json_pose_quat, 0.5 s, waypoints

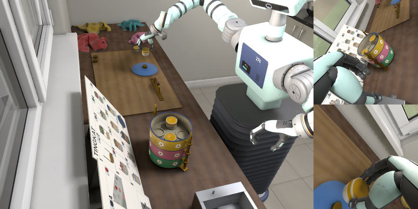R 471 -449 179, -5 -18 -98, 97 -25 0, 37, tips 13 12 105, 19 61 105, 3 62 106. L 316 398 274, 6 -6 -100, -70 71 -8, 38, tips 13 -14 104, 18 -65 105, 4 -65 105. Base. Camera 781 778 796, -24 -74 -62, -96 27 5
{"right": {"position": [0.471, -0.449, 0.179], "rotation": [0.056, 0.788, 0.609, -0.073], "gripper": 0.037, "thumb": [0.013, 0.012, 0.105], "index": [0.019, 0.061, 0.105], "middle": [0.003, 0.062, 0.106]}, "left": {"position": [0.316, 0.398, 0.274], "rotation": [0.016, -0.378, 0.925, -0.039], "gripper": 0.038, "thumb": [0.013, -0.014, 0.104], "index": [0.018, -0.065, 0.105], "middle": [0.004, -0.065, 0.105]}, "base": [0.000, 0.000, 0.000]}

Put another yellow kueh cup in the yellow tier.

{"right": {"position": [0.493, -0.330, 0.204], "rotation": [0.064, 0.682, 0.726, -0.063], "gripper": 0.023, "thumb": [0.013, 0.023, 0.103], "index": [0.018, 0.055, 0.104], "middle": [0.004, 0.056, 0.104]}, "left": {"position": [0.316, 0.399, 0.274]}}
